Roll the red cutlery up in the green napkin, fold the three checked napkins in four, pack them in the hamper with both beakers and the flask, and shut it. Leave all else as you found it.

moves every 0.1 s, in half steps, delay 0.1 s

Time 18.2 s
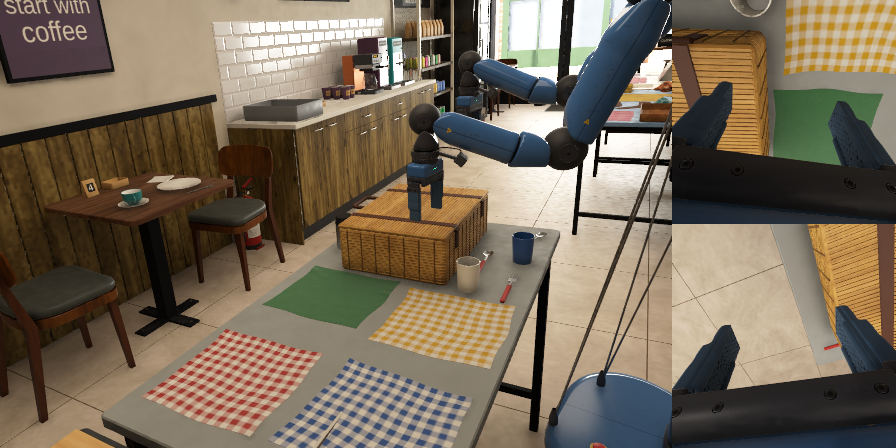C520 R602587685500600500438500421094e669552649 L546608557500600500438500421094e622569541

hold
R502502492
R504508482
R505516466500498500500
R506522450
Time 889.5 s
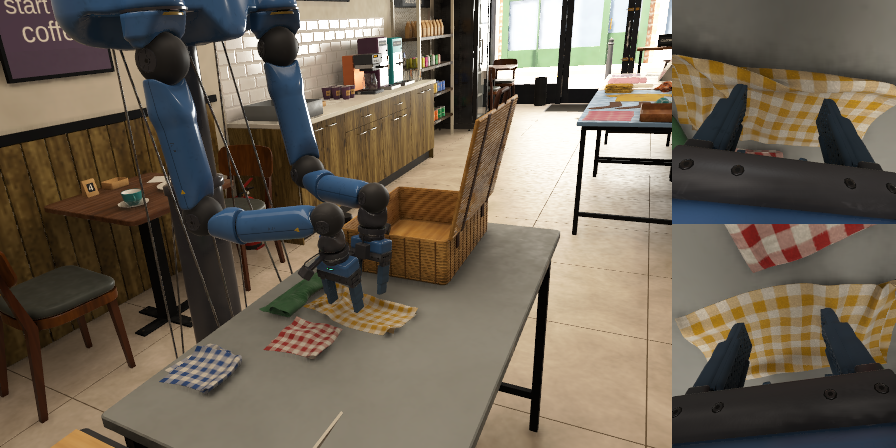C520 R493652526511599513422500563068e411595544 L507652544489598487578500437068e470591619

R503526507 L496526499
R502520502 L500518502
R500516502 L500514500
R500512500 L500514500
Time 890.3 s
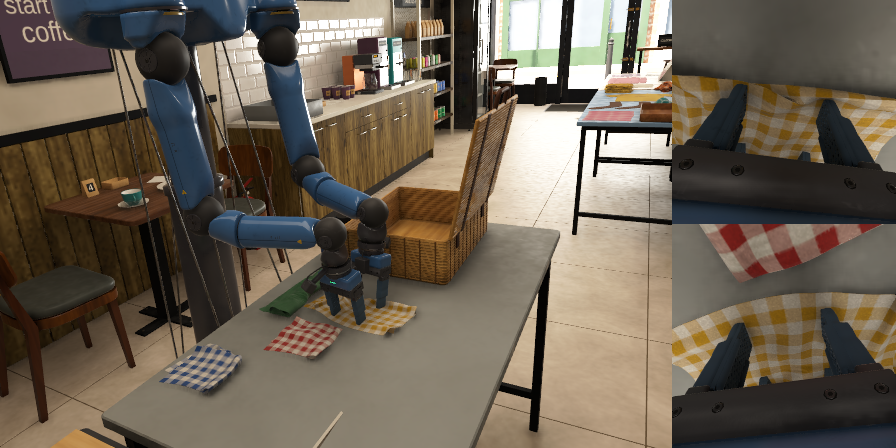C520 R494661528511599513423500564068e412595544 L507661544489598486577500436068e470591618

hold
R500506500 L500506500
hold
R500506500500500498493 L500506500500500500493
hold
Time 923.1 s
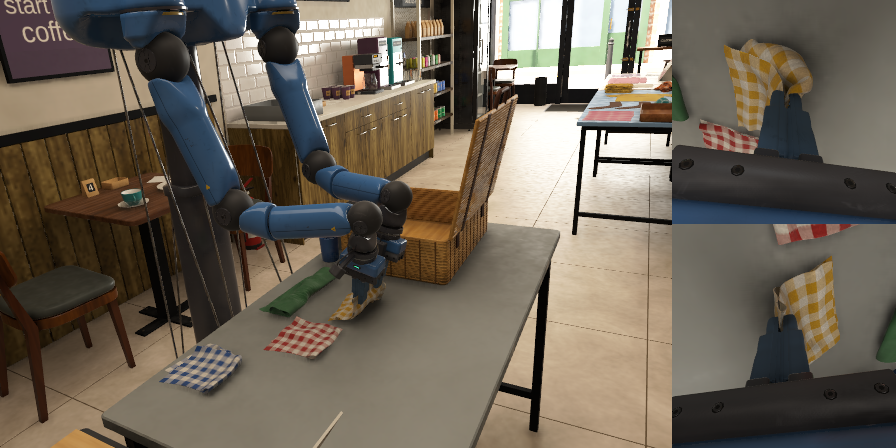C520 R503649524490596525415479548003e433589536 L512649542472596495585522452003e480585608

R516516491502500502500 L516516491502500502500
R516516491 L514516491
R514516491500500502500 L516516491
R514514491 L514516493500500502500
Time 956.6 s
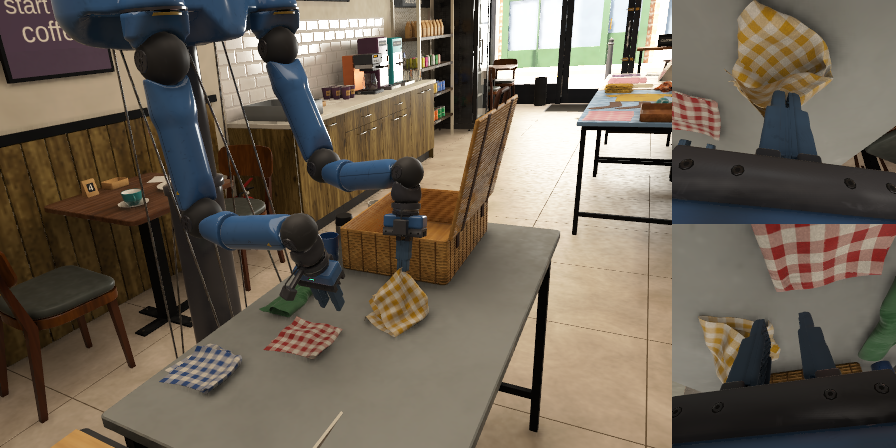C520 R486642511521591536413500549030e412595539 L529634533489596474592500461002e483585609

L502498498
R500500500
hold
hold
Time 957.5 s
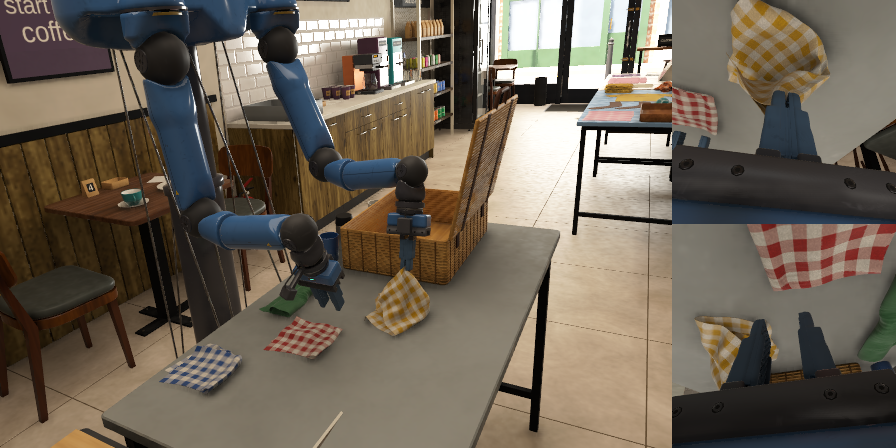C520 R486643512521591536413501549030e411595540 L531634532488595472592500461002e484584608

R528512531492498500500 L523502487501500494500
R530514533492498500500 L525502487501500494500
R530514533492498500500 L525502487499500494500
R530514533491498502500 L525504487499500494500
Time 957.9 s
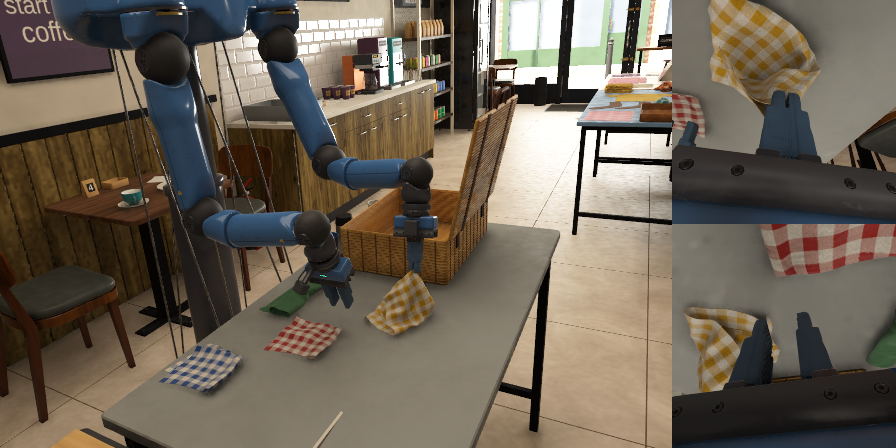C520 R492646519520593531412503548027e412595541 L536635530492596472592496461002e487582606

R530514533491500502496 L525504487502500492500
R530512533492500500500 L525502487502500492500
R526512532494498501500 L521502486501500494500
R521510525494498501500 L519502488499500496500
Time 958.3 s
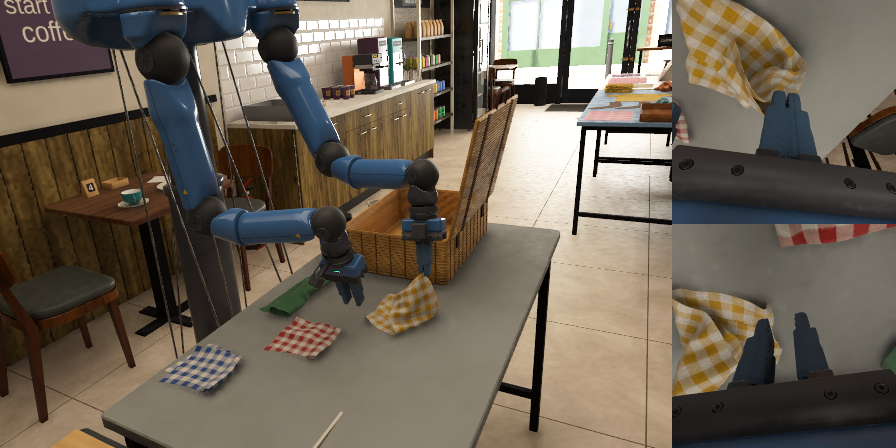C520 R499649526518595525412504547023e414594542 L541636527497596472591491461002e490579603

R517508516 L514502493499500496500
R509502508498500500500
R501500504
hold
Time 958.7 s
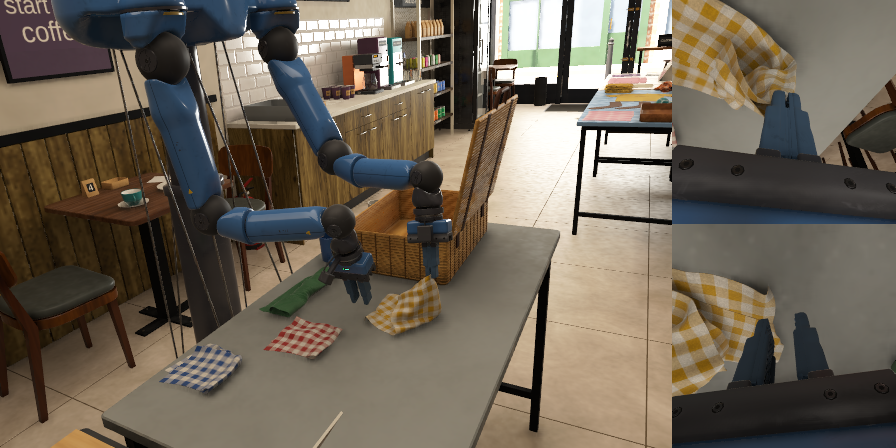C520 R503651530517596522411506546023e417594542 L545636525500596472591489461002e491578601

hold
hold
hold
R500498498
R498498498
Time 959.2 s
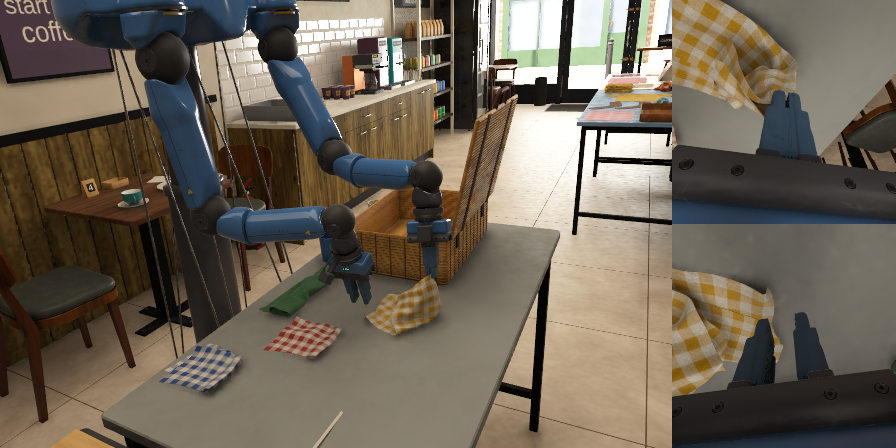C520 R503651530517596522411506546023e416594542 L544636525500596472591488461002e491578601

hold
hold
hold
R509504508
R517506516498498502500
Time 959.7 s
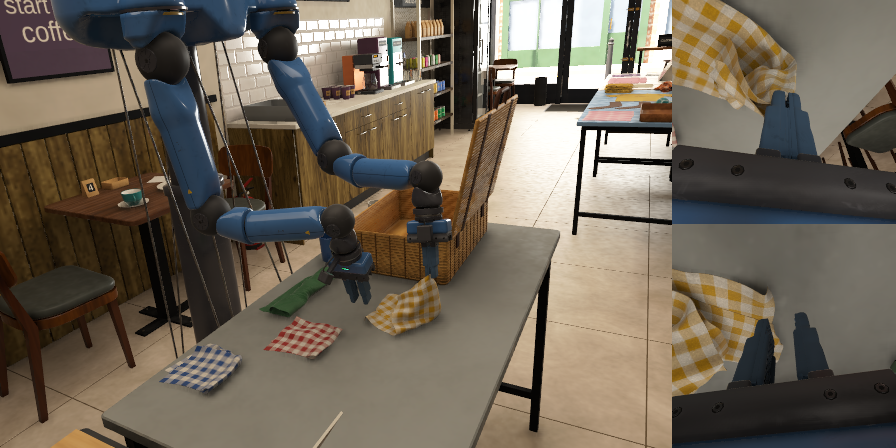C520 R503651530517596522411506546023e416594542 L544636525500596472591488461002e491578601

R522508521496498501500
R524510523496498501500
R523512525495498503500
R525510526494500501500
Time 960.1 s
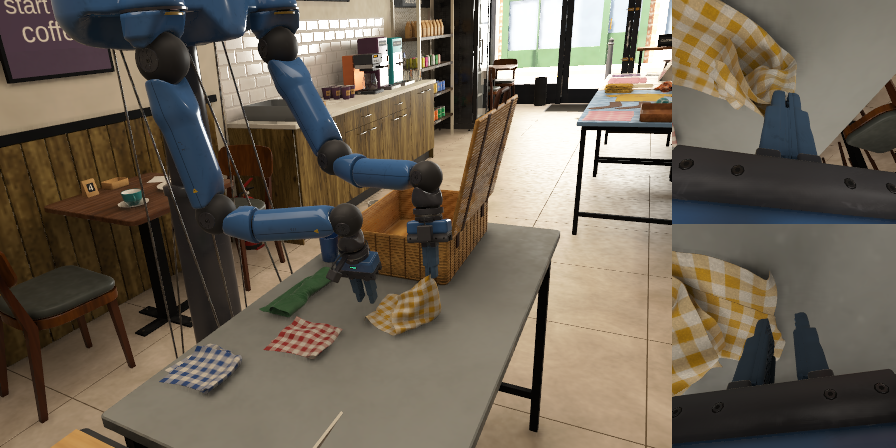C520 R507653534516597520411506544023e420593542 L544636525500596472591488461002e491578601

R525510526494498501500
R524510523496498501500
R522512521498500502500
R519516518498500502500
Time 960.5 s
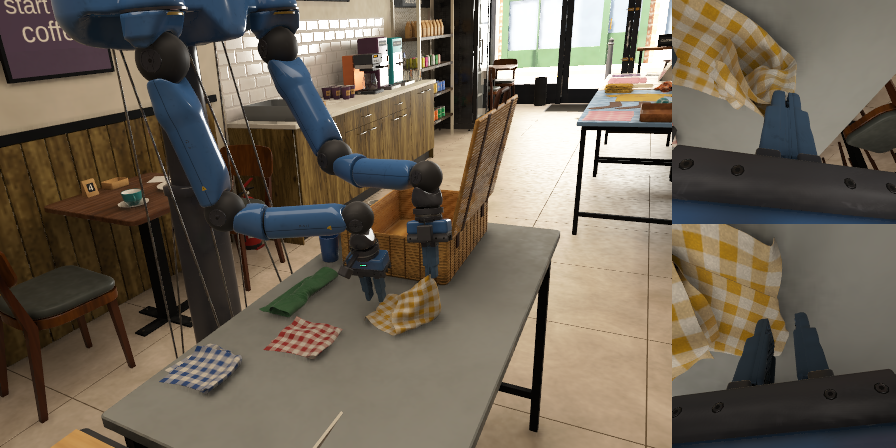C520 R513655540515598516410506543023e425592543 L544636525500596472591488461002e491578601

R510518510
R505518505
R502518502
R502514502
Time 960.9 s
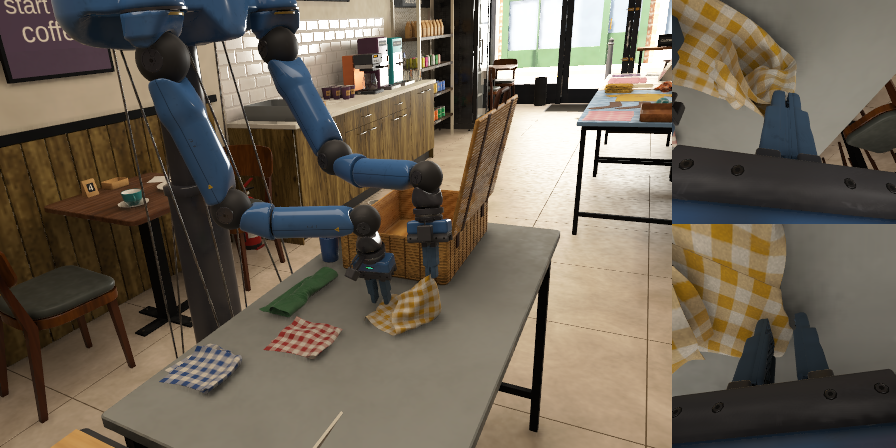C520 R515659542514598515410506543023e429591543 L545636525500596472591489461002e491578601

hold
R500504500
hold
hold
R500504500500498500494 L502500498
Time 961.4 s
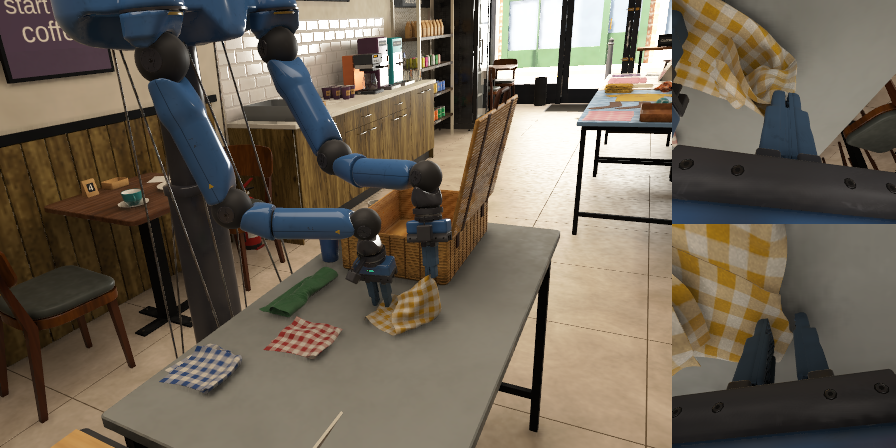C520 R516661543514598515410507543023e429591543 L544636525500596472591488461002e491578601

hold
R500504500500500500500
hold
hold
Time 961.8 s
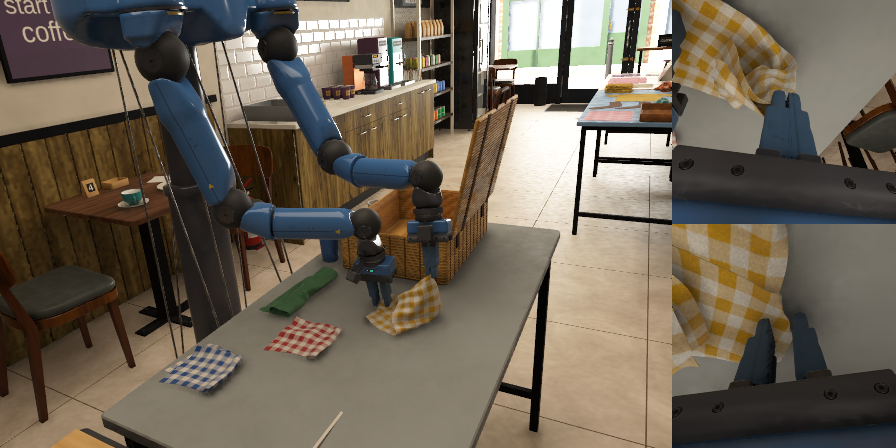C520 R516661543514598514410507543017e429591543 L545636525500596472591488461002e491578601

hold
R498504500500500500495
hold
R496504501502500502497
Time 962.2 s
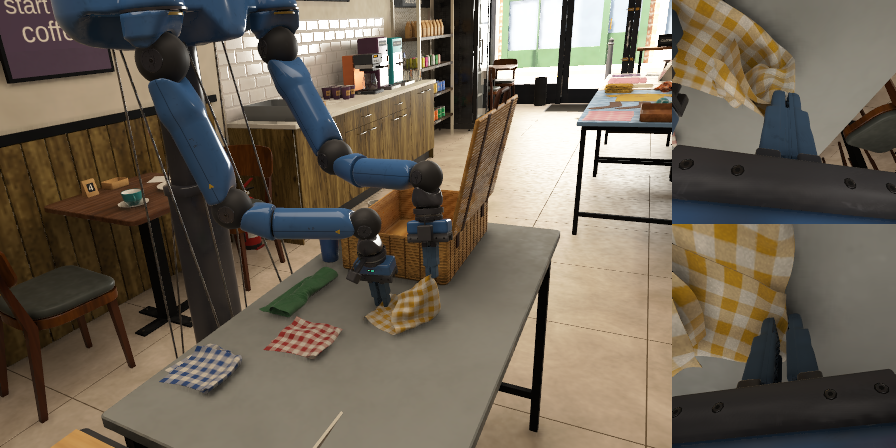C520 R516661542515598514410507543012e429591543 L545636525500596472591488461002e491578601

hold
R498504500500500500495
hold
hold
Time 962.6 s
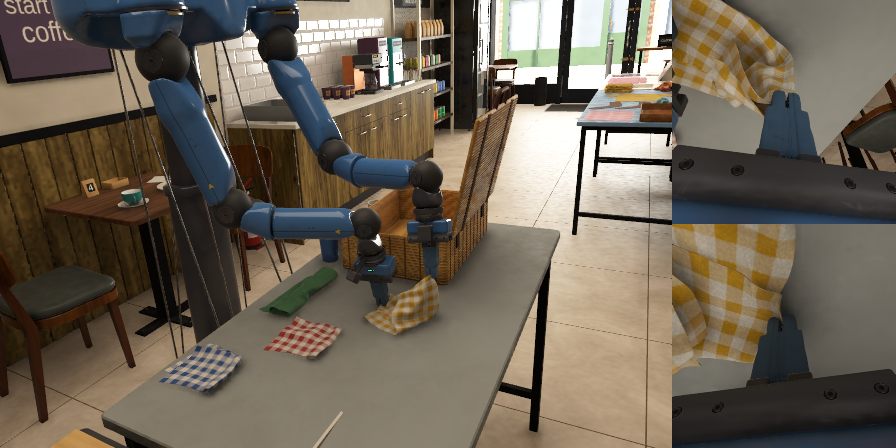C520 R516661543515598514410507543002e429591543 L545636525500596472591488461002e491578601

hold
R496500499502498502500 L500500500
R495494497502496502500
R495488493502496502500
R493484492502494502500
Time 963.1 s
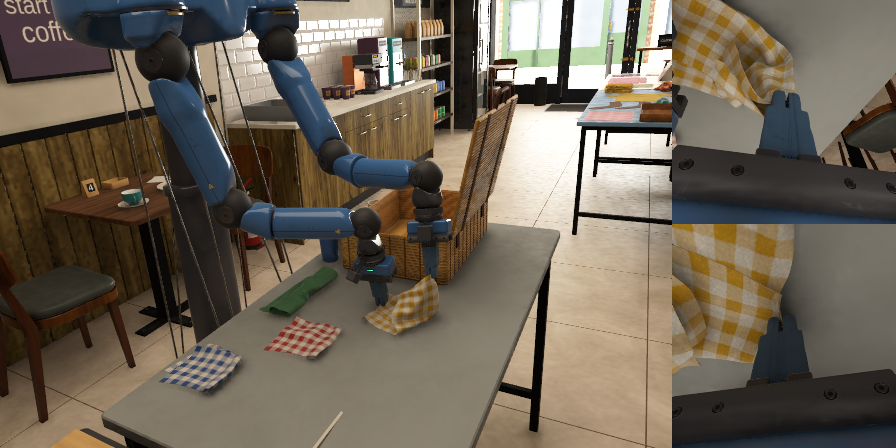C520 R516660542513598515409506541002e429591543 L545636525500596472591489461002e491578601

R493482494500494502500
R493484494500494502500
R497488497502494502500
hold
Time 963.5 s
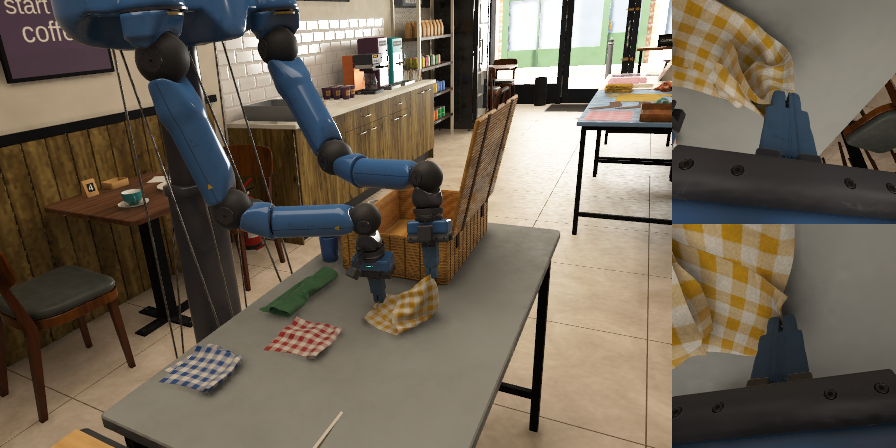C520 R514657541511598516407505537002e429591543 L545636525500596472591488461002e491578601

hold
hold
hold
R493500494500496500500
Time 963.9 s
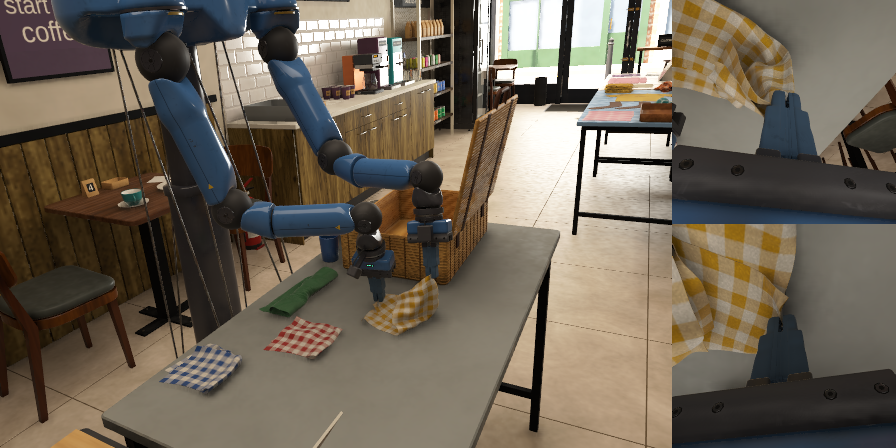C520 R514656541510598517407504536002e429591543 L545636525500596472591489461002e491578601

R488500489500490500500
R483500486500486500500
R481500486500484500500
R483500484500484500500
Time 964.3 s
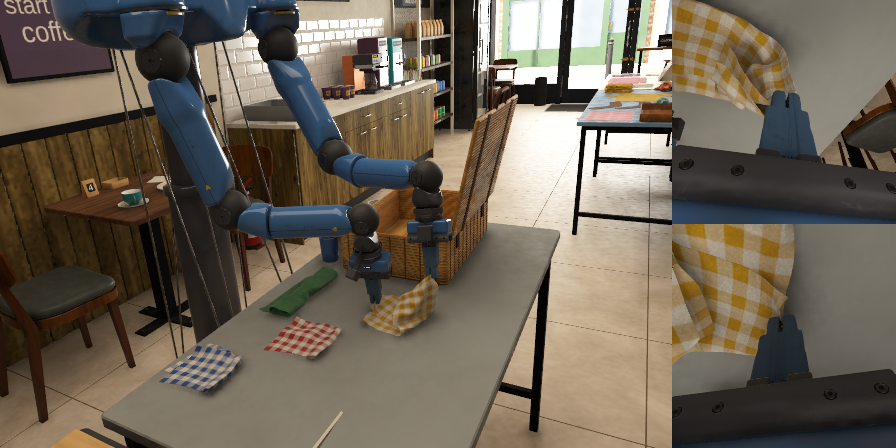C520 R511656538509598518404504527002e427592542 L545636525500596472591489461002e491578601

R483498484500486500500
R484498486500488500500
R488500489498488500500
R493500494
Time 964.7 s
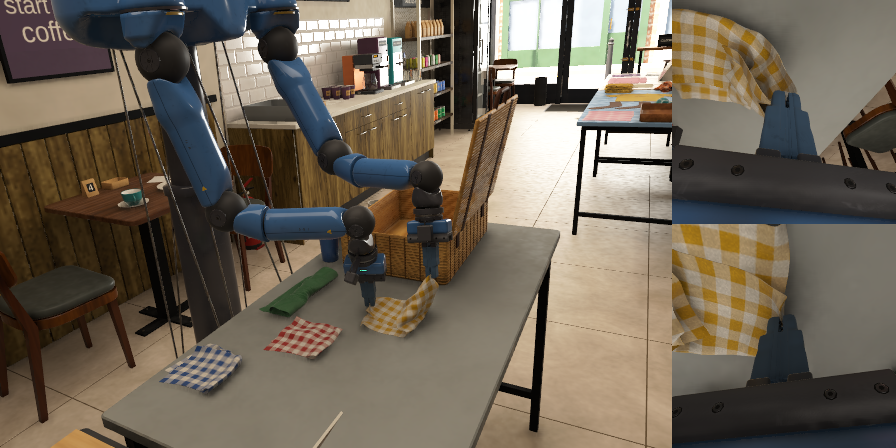C520 R508656535507598518402504517002e425592541 L545636525500596472591488461002e491578601

R496500499
hold
hold
hold
R502492498
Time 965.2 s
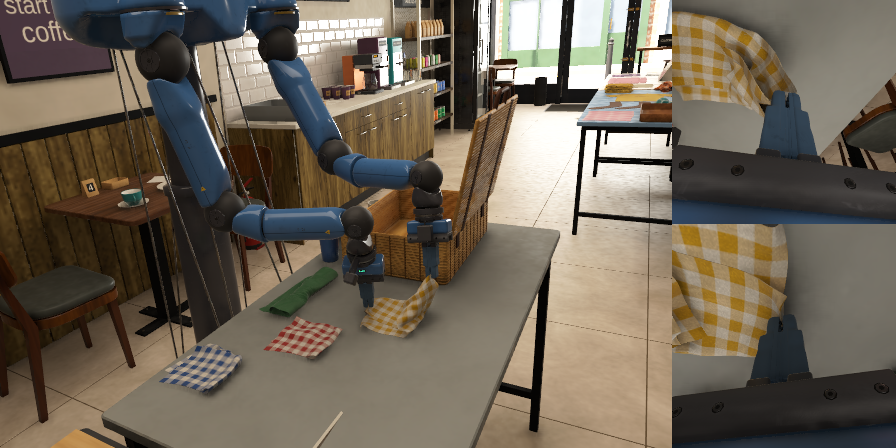C520 R507656535507598518401504516002e425592542 L545636525500596472591488461002e491578601

R505484497500502500500
R505482497500504500500
R505482495500504500500
R504480493500504500500
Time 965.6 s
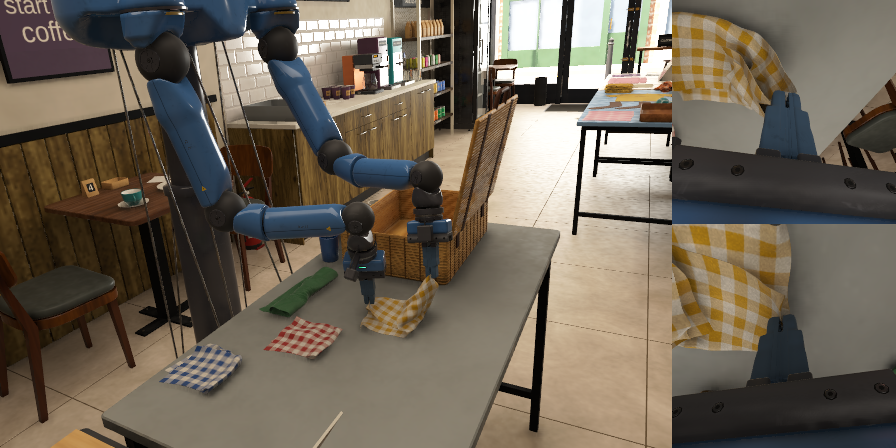C520 R508653534507598518402504518002e426592541 L545636525500596472591489461002e491578601

R500482490
R501486488
R500490490
R499494494
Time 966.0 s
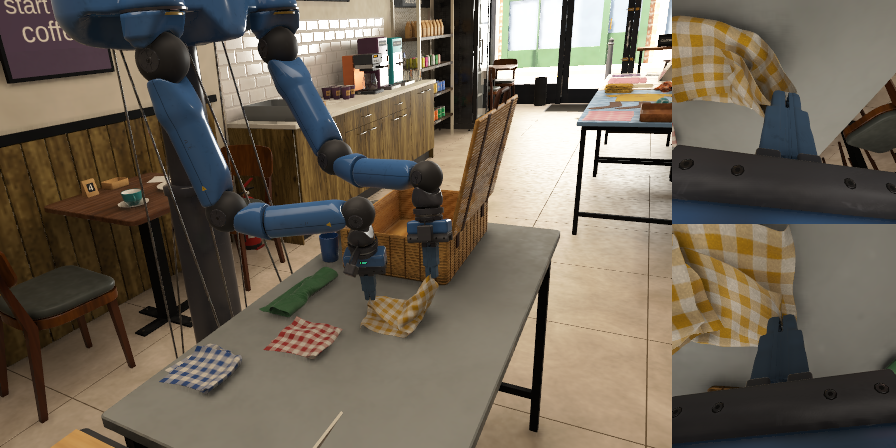C520 R508650532508598517402504520002e426592541 L545636525500596472591488461002e491578601

hold
hold
hold
R495502493500498500500
R491502484500496500500
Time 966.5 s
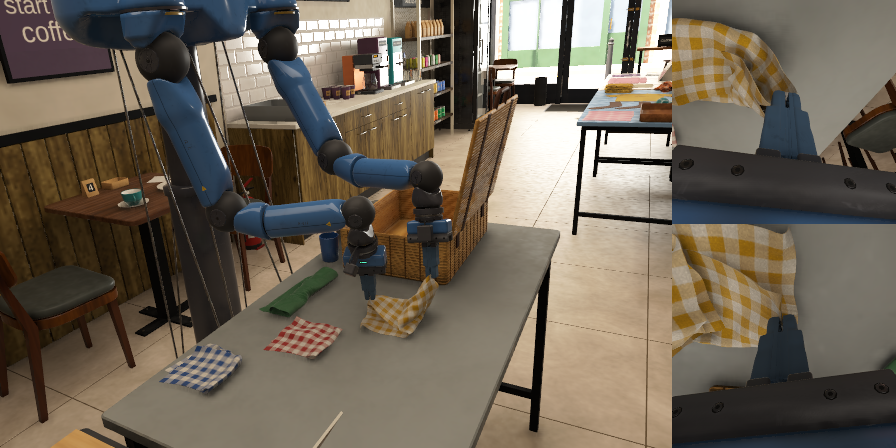C520 R508649531508598517402504520002e426592541 L545636525500596472591488461002e491578601

R486504479500494500500
R486506479500492500500
R488504481500492500500
R489502483
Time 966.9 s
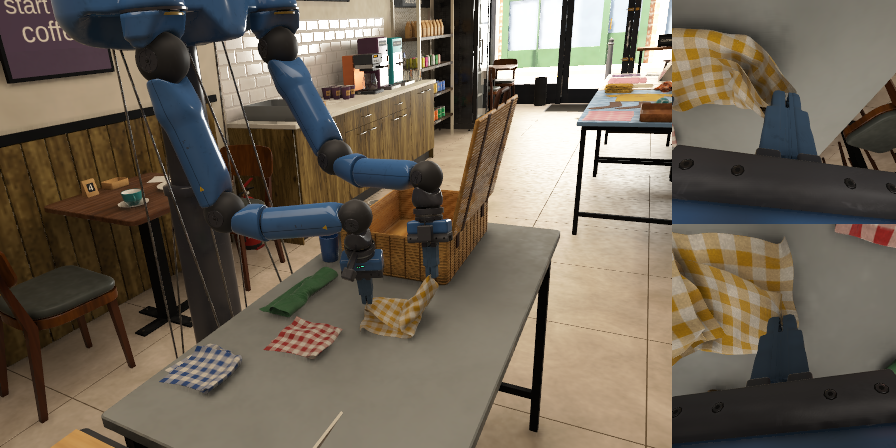C520 R506650527507598518401504515002e425592540 L545636525500596472591488461002e491578601

R494502491500498500500
hold
R500500500
hold
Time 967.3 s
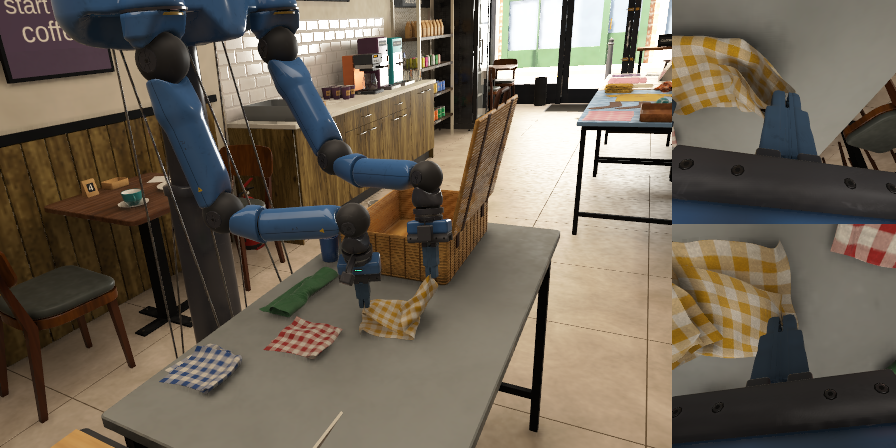C520 R504651525506598518401504513002e425592539 L545636525500596472591488461002e491578601

hold
R500498500498500491500
R502498500496500481500
R502500502496500472500
R502500502496502469500
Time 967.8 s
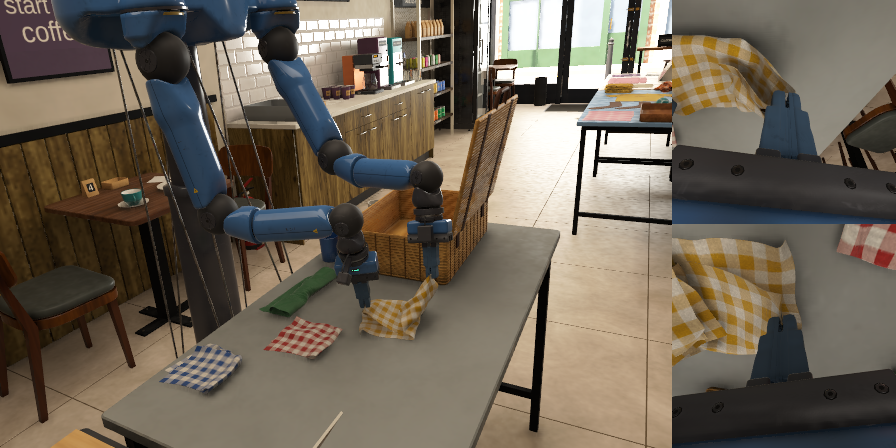C520 R505651525519597516402517513002e418594541 L545636525500596472591489461002e491578601

R502498502497502467500
R502498500495500466500
R502498500495502466500
R502496502497502467500
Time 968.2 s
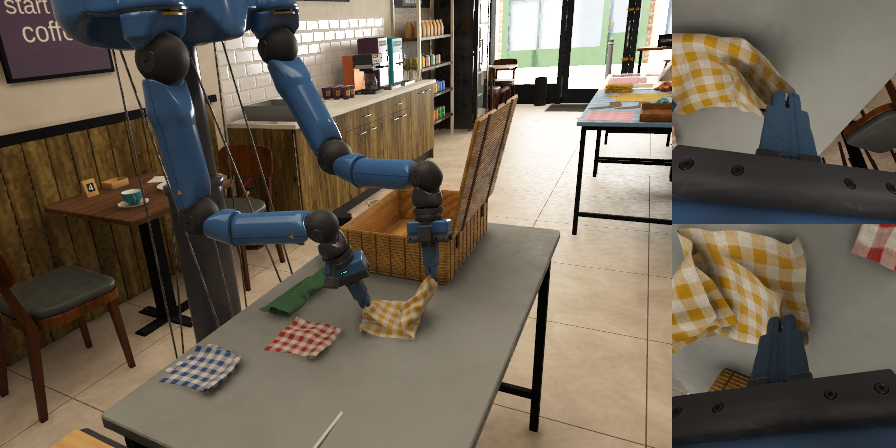C520 R505650525540591513409538513002e408595544 L545636525500596472591488461002e491578601

R502496502494500468500
R502496500494502468500
R500496502497502467500
R500496502494500468500
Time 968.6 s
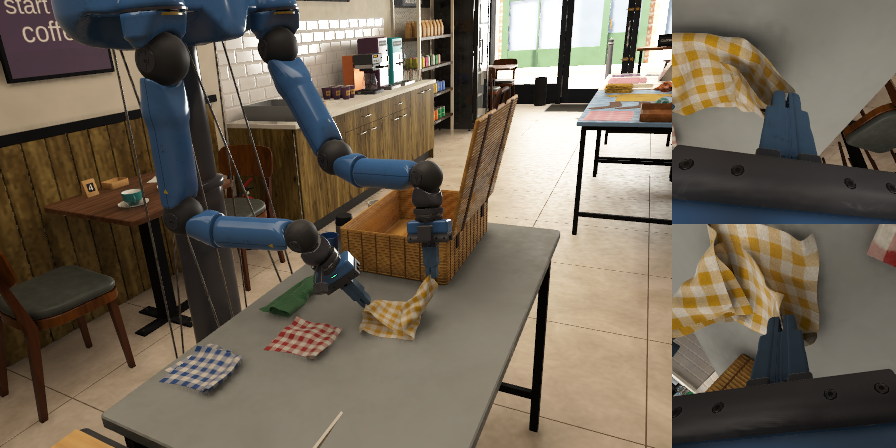C520 R506650525561579509421560512002e397595549 L545636525500596472591489461002e491578601

R500496500496502472500
R500496500496502479500
R500498500499500487500
hold
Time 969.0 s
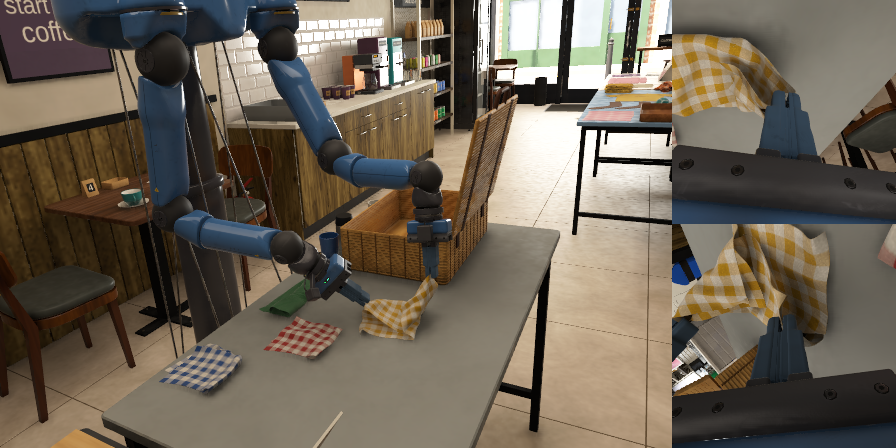C520 R506649525575566507433574511002e390594552 L545636525500596472591488461002e491578601

hold
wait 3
R500498502
hold
R500500502
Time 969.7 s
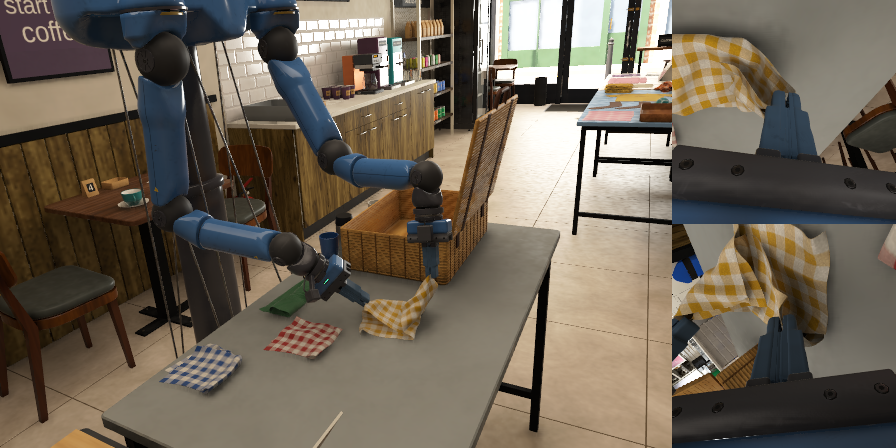C520 R506649525575566507434574511002e390594552 L545636525500596472591488461002e491578601

hold
hold
R498502502500500510500
R497506503502500521500
R497508503502500527500
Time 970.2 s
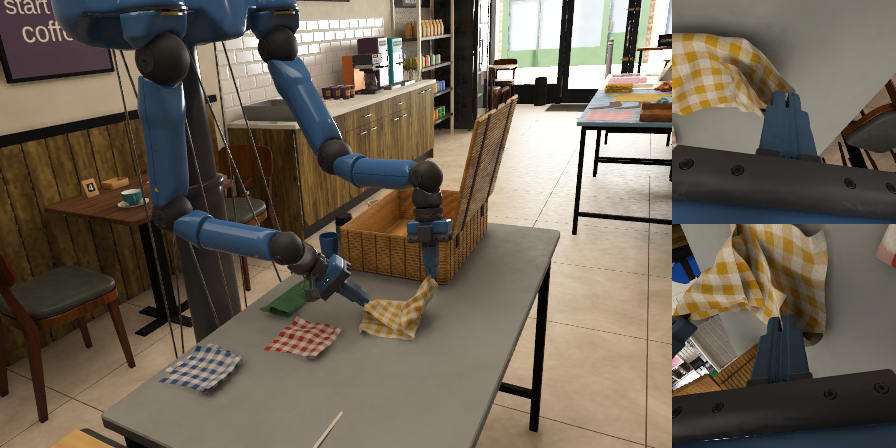C520 R505649526573568507432572511002e390594552 L545636525500596472591488461002e491578601

R495510503504500531500
R494510501503500533500
R494508501503500533500
R493508503503500533500
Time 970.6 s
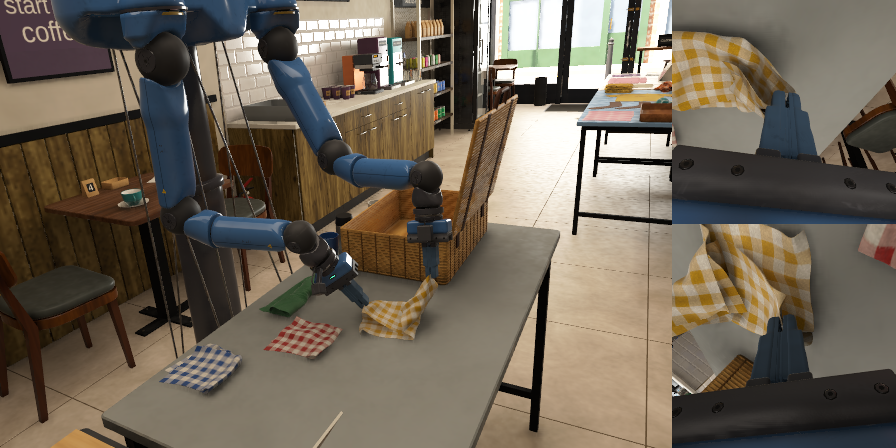C520 R504651526556582509417555512002e397595549 L545636525500596472591488461002e491578601

R491508504503498533500
R491508504503498533500
R493508503503500533500
R493506503503500533500
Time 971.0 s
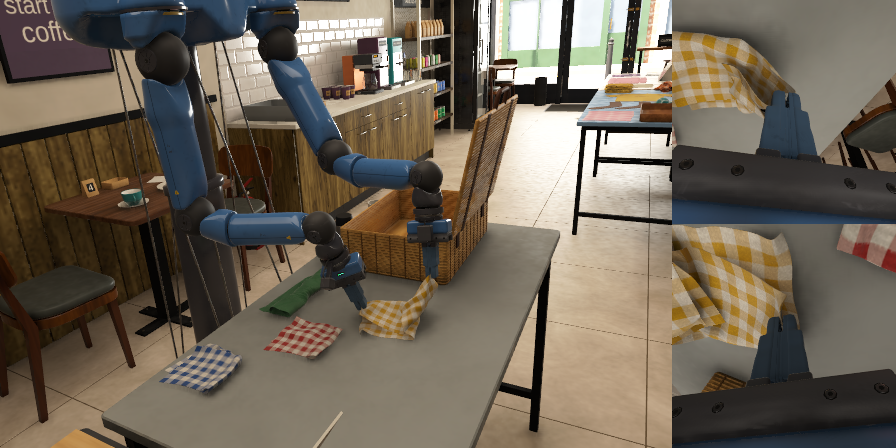C520 R503653527533594511406532513002e407595545 L545636525500596472591488461002e491578601

R491506502503500533500
R491506502503500533500
R491504502501498533500
R493502503502498529500
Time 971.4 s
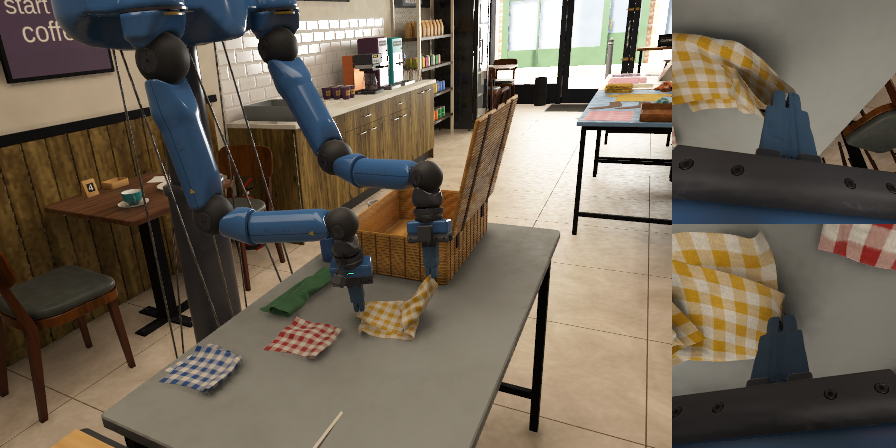C520 R501655527509599514401507513002e419594542 L545636525500596472591488461002e491578601

R495500503501500523500
R498500502501500513500
hold
hold
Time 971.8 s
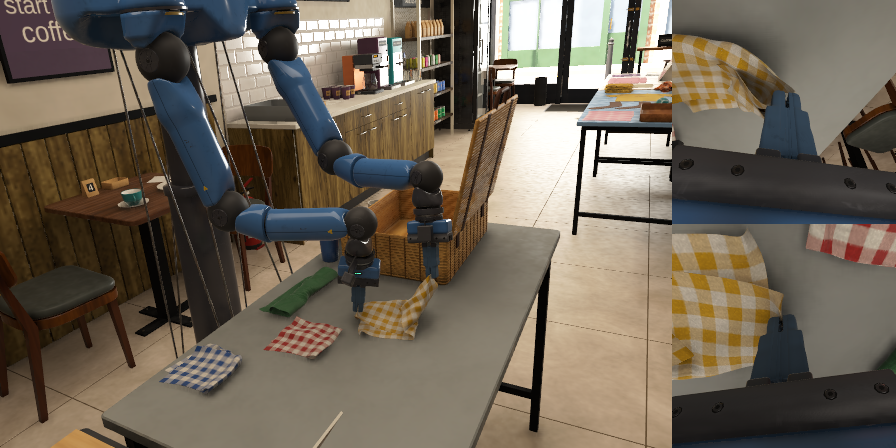C520 R500655528492599515401490513002e428592540 L545636525500596472591489461002e491578601

hold
R500506500501500496500
R500512498500500492500
R500516498500500490500
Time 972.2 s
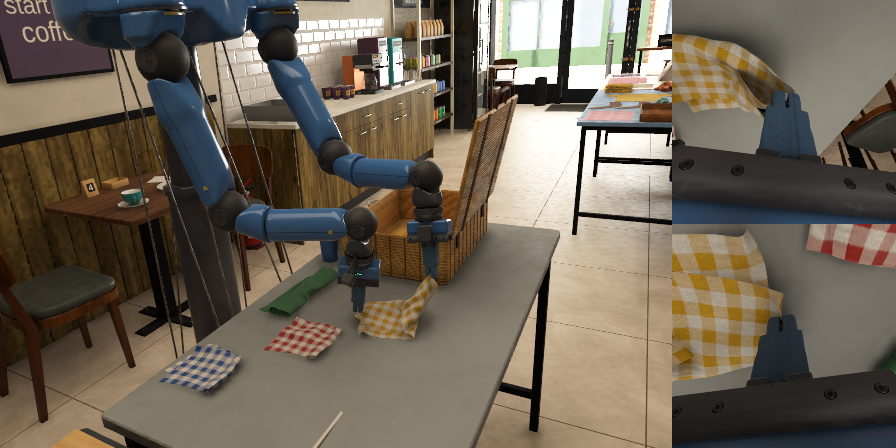C520 R500656528493599515401491513002e427592540 L545636525500596472591488461002e491578601

R500516498500500490500
R500514498500500492500
R500512498500500492518
R500508498
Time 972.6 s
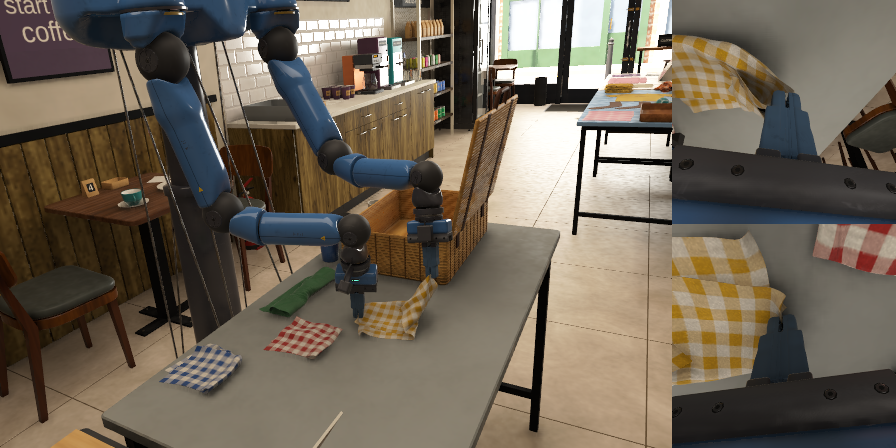C520 R500660527501599515401499513002e423593541 L545636525500596472591488461002e491578601

hold
hold
hold
hold
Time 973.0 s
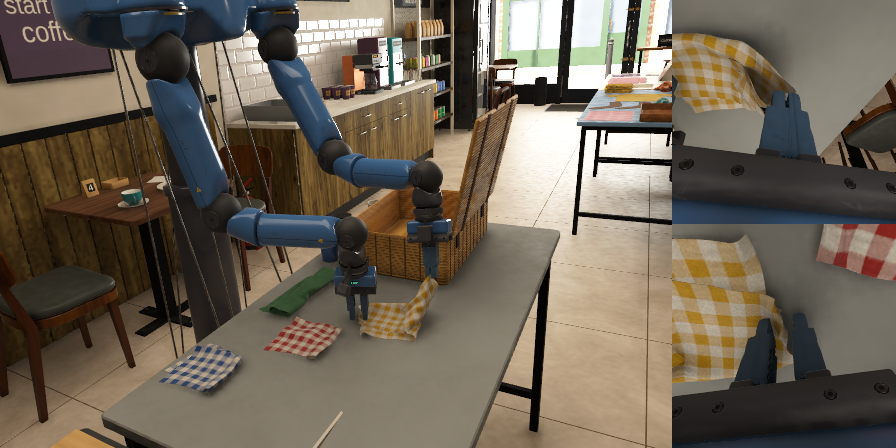C520 R500660527502599515401500513020e423593541 L545636525500596472591488461002e491578601

R498496500
R496490501503500497500 L493498503500500502500
R492482500503500495504 L487496503
R486474499504500493500 L482496506501500504500
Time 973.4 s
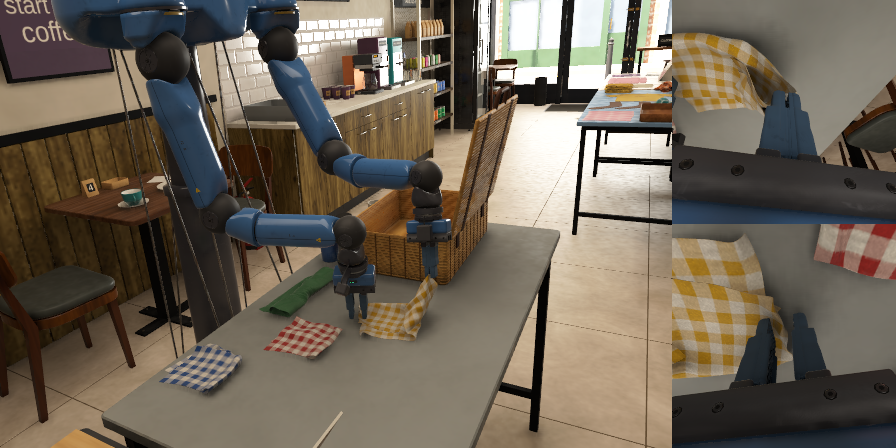C520 R500659527504599516401502513020e422593541 L544636525499596472591489461002e491578601

R484470499504500491508 L478496508501500506500
R480470500506500489500 L476496507498500508500
R475468501509500488505 L476496509498500508500
R470470498511500486500 L476494509501500506500
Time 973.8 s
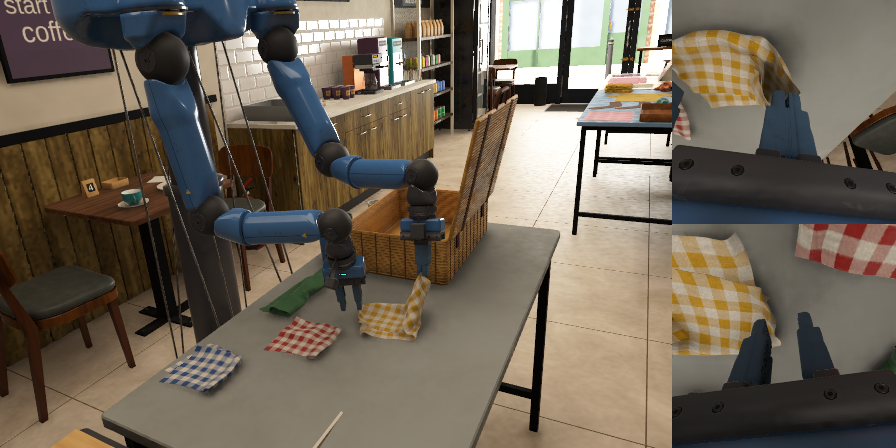C520 R496652527511597520401509513033e415594542 L539635527495596472592493461002e489580603

R466472497514500484505 L476496509501502506500
R465472499514500483500 L476496507499502506500
R465474499512500482500 L478494506499500506500
R473480500509502488500 L483496505501500506500
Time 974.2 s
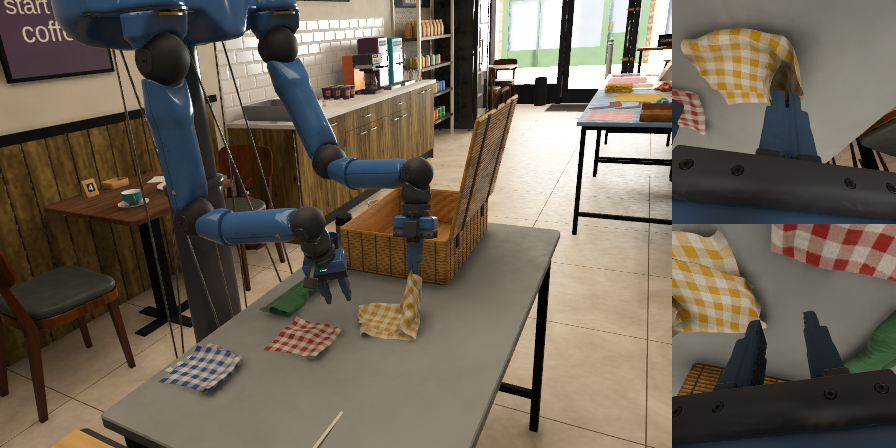C520 R487645526525592530403521514038e403595547 L533634529490595471592498460002e486582605

R482486500506502491500 L487498505
L493500503500500502500
R498498500502500500503
hold
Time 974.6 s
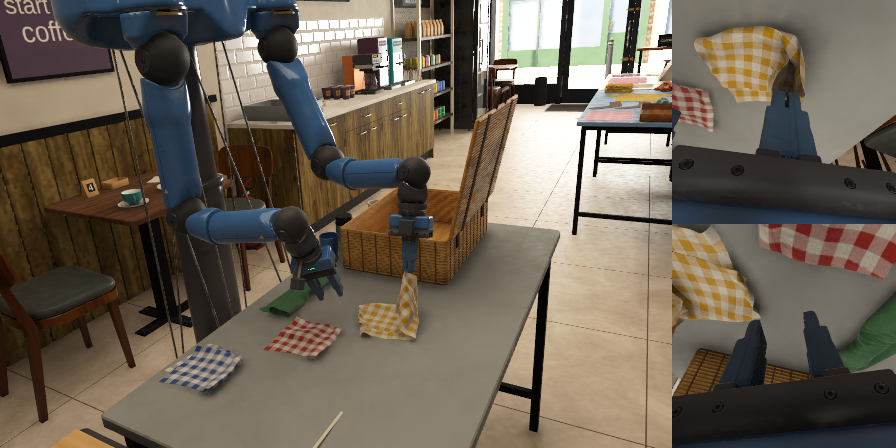C520 R485644526529590533404525516038e400595548 L531634529488595471592499460002e486583606

hold
R500500500
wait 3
R500500500
hold
R498500498
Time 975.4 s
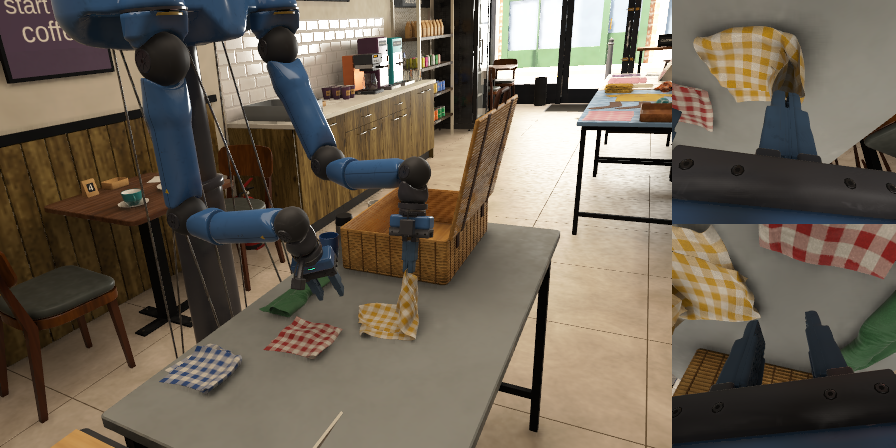C520 R485644526528590533404524516041e400595548 L532634529488595471592500460002e486583606

hold
R500500500
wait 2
R503500503502506498500 L500498500
R505500503505514497500 L500496502
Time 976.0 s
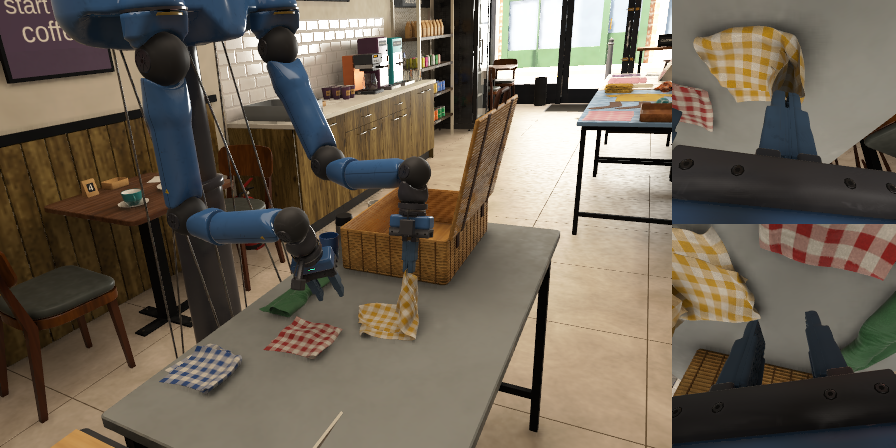C520 R485644526528590533404524516041e400595548 L531634529488595471592499460002e486583606

R509500504505522495500 L500494502
R513500505508528493500 L498494502500500502500
R513502505508532493500 L498494500498500502500
R513502505508532493500 L498494500
